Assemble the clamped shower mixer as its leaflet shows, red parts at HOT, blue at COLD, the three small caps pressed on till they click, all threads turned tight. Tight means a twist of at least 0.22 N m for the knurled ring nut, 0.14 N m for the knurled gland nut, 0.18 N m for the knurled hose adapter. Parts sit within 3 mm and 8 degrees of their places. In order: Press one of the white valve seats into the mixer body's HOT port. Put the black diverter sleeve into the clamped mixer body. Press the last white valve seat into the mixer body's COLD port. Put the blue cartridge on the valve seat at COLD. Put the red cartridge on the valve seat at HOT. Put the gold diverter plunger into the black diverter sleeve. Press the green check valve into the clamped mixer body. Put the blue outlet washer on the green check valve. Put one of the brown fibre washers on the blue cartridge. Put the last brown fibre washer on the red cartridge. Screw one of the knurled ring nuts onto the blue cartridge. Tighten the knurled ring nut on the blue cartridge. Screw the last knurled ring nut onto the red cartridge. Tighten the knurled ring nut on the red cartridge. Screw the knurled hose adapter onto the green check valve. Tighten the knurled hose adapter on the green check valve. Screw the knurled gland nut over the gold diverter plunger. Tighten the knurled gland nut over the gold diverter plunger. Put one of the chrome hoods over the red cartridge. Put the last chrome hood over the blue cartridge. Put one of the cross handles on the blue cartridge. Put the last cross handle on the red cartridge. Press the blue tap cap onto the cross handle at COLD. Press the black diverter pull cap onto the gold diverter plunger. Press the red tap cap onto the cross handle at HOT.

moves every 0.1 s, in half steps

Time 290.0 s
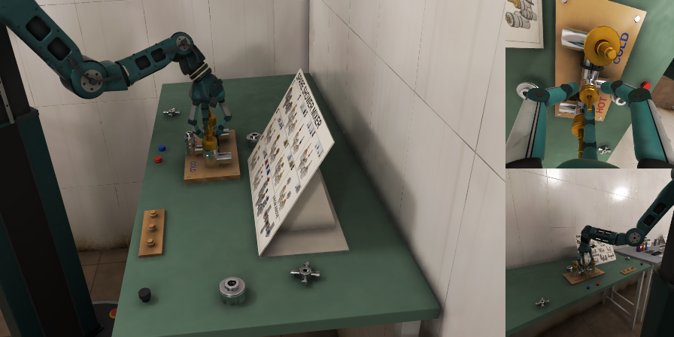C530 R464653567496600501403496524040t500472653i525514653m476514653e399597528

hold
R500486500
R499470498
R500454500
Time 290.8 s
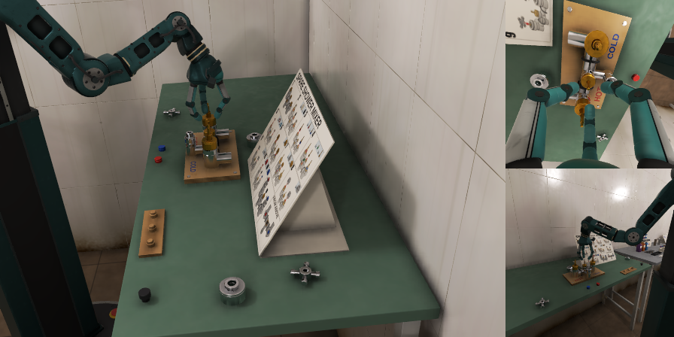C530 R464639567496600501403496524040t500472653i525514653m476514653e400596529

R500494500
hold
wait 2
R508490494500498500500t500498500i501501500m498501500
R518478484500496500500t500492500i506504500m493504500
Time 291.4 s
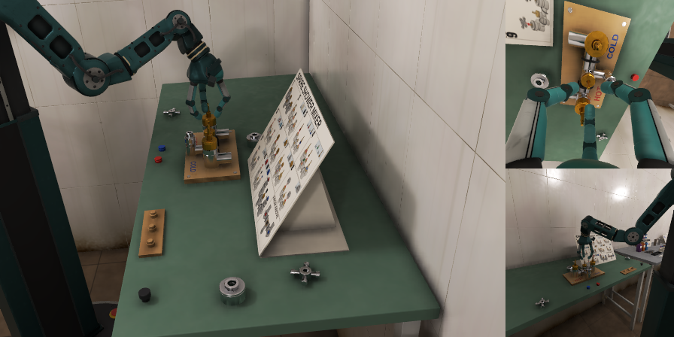C530 R465638566496600501403496523040t500472653i525514653m476514653e401595529

R534472471500492497500t500488500i510506500m490506500
R545476460499488496500
R549494455499488496500
R547516459500490497500
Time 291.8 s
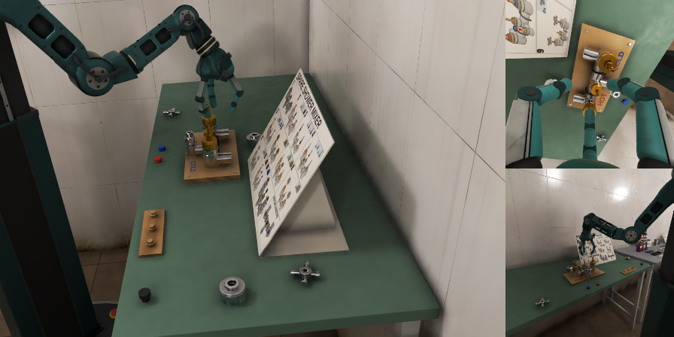C530 R474634559498600500401498516062t500460653i534520653m466520653e405595526

R536540467500492497500
R527554476500492497500
R517552483
R510538490499498498500
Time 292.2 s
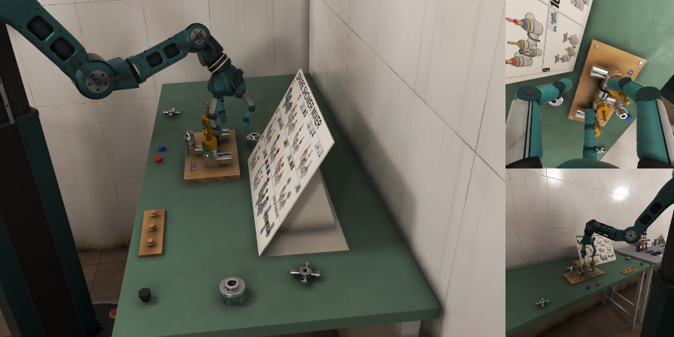C530 R480644553499600500401499511063t500460653i535520653m466520653e406595523

R505520497
R502506499
hold
hold
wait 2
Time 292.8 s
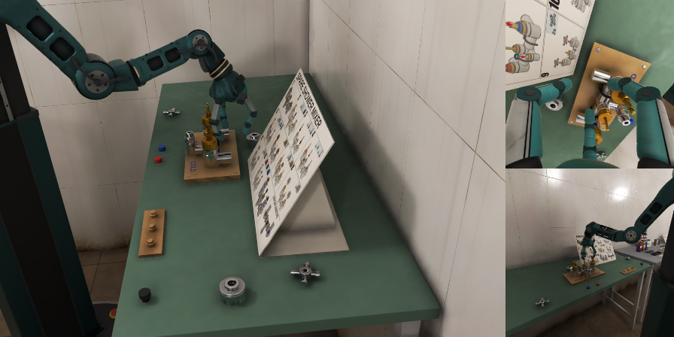C530 R481646553499600500401499511063t500460653i535520653m466520653e406595523

hold
R501500502
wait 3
B503500504
B512500516
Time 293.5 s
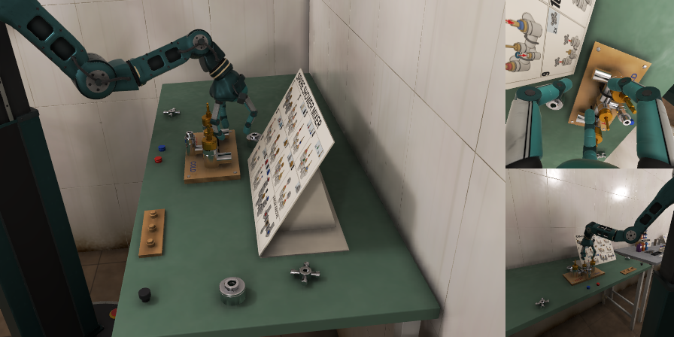C530 R481646554500600500400500510063t500460653i535520653m466520653e407595523

B524501533
B535502549
R508504497 B543502560
R506504498500498500500 B548503565
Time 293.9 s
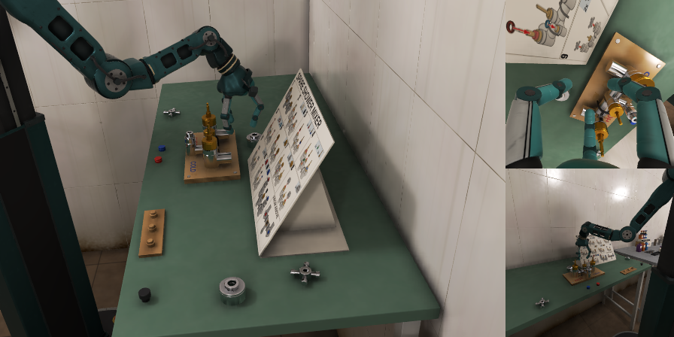C530 R486646563500600500400500494063t500460653i535520653m466520653e416595522

B548503566
B545503561
B538502551
B528501538
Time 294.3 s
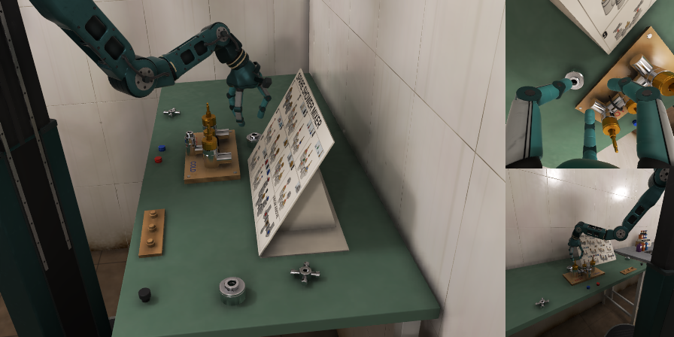C530 R491647576500600500403500476063t500460653i535520653m466520653e429595523

B516501522
hold
R496496498
hold
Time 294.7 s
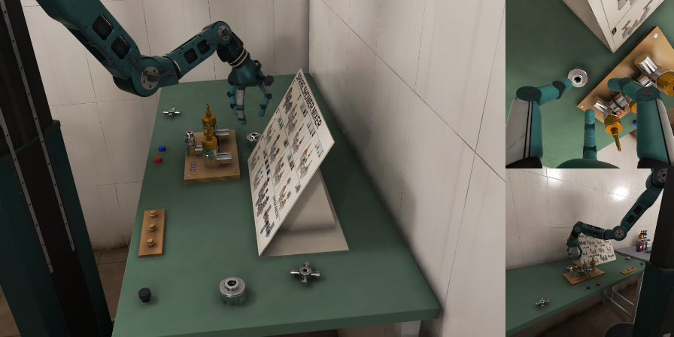C530 R491646577500600500403500474063t500460653i535520653m466520653e432595523

hold
R503502500501502502500
hold
R502500499500500500500
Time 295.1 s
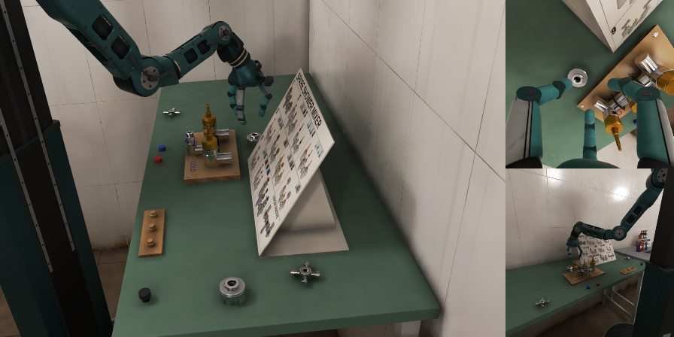C530 R492647577499600500403499475063t500460653i535520653m466520653e432595523

hold
hold
hold
R506512505
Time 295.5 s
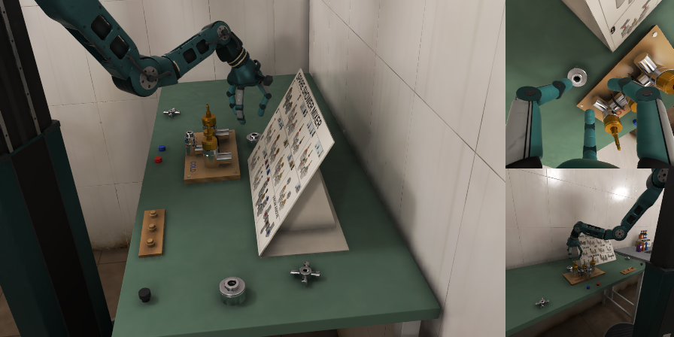C530 R491646577500600500403500474063t500460653i535520653m466520653e432595523

R512526514
R517540520
R517548524500498500500
R513544522
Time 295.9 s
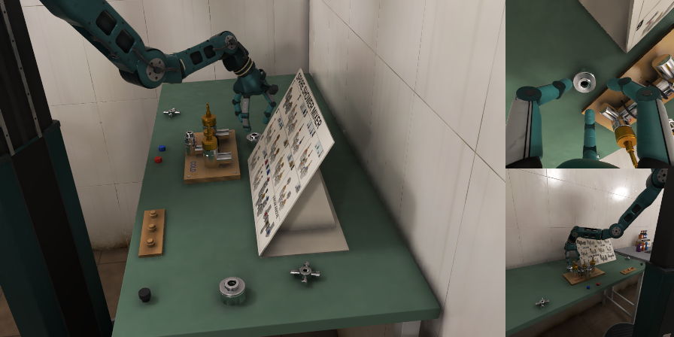C530 R495656582499600499404499474063t500460653i535520653m466520653e435592527

R510532515
R506516508
R501504502502500499500
hold
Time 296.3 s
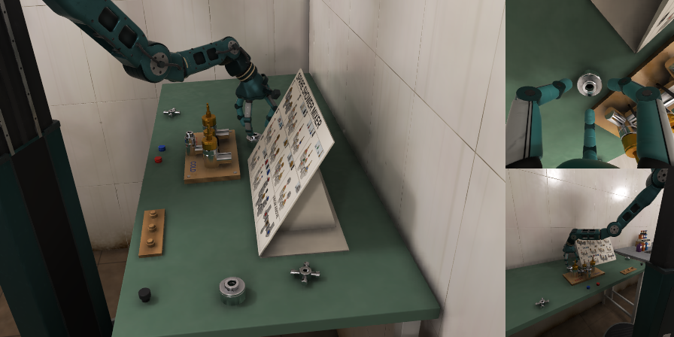C530 R496659584500600500404499473063t500460653i535520653m466520653e437589529

hold
R500514500
R502530499500500497500
R502538499
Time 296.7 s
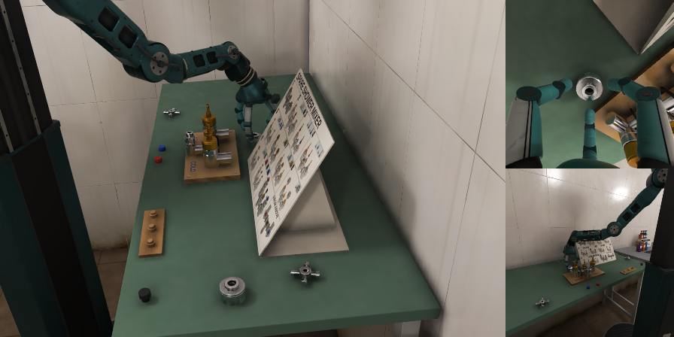C530 R496663583501600500404501473063t500460653i535520653m466520653e437589530

R500538500
R500530500
R500520500
R500510500
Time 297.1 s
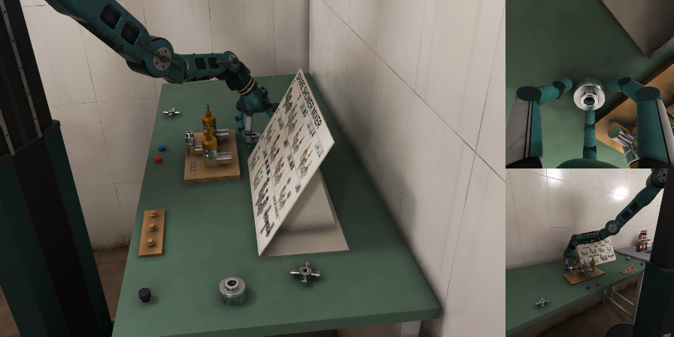C530 R496668583501600500404501473063t500460653i535520653m466520653e439587532

hold
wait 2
Rt500506500i495497500m505497500
hold
Rt500506500i495497500m505497500
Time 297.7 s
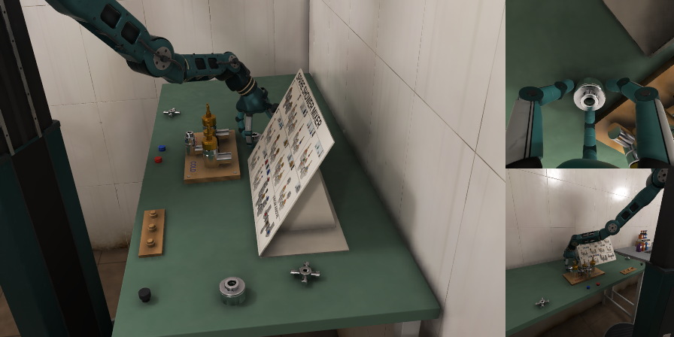C530 R496669583501600500404501473056t500464653i532518653m469518653e439587532

Rt500506500i495497500m505497500
Rt500506500i495497500m505497500
Rt500506500i495497500m505497500
Rt500502499i498499499m503499499
Rt500507497i492495496m509495496
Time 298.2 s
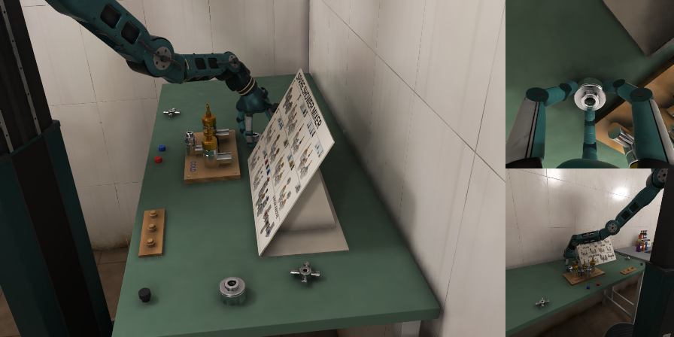C530 R496669583501600500404501473046t500469653i528516653m472516654e439587532

Rt500512495i485492493m515491493
Rt500514495i482490493m518490492
R500490500
R500472500
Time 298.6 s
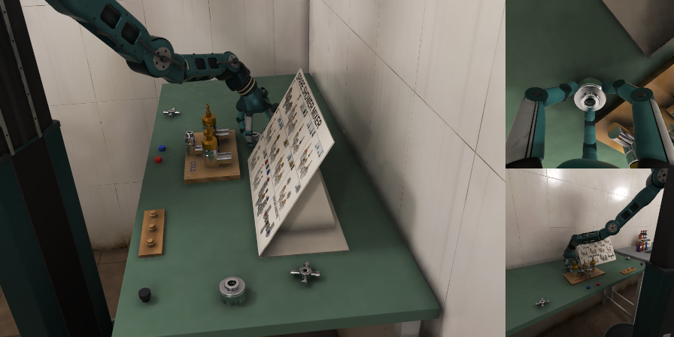C530 R496668583501600500404501473044t500471652i527515652m474515652e438587531

R488450501
R470430502
R451418503498498501500
R437414505500496503500
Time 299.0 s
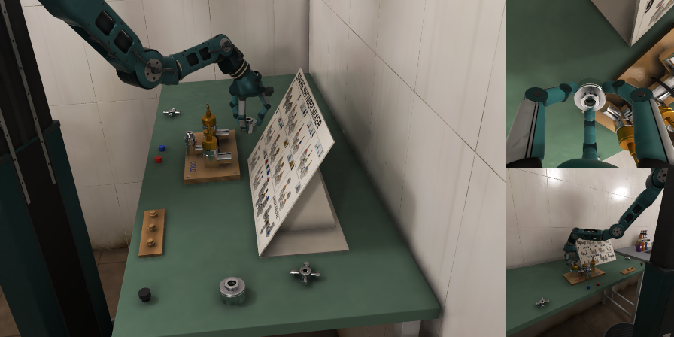C530 R490654584501600500404501473044t500471652i527515652m474515652e432593527

R432412504500494503500
R430412505498494501500
R429422507498494501500
R426436506500494503500
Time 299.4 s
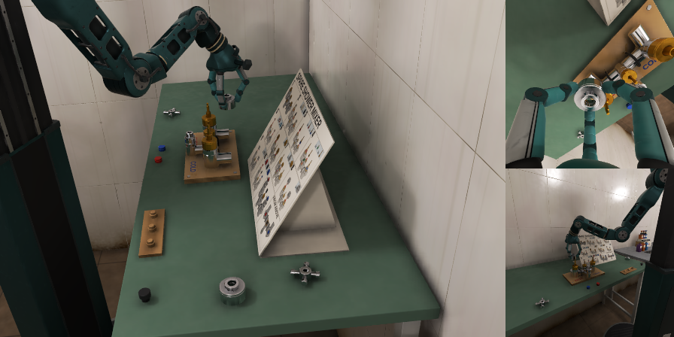C530 R475636585501600501405501469044t500471652i527515652m474515652e425596525

R430458505500494503500
R443488506
R463504504498496501500
R484504502498498501500
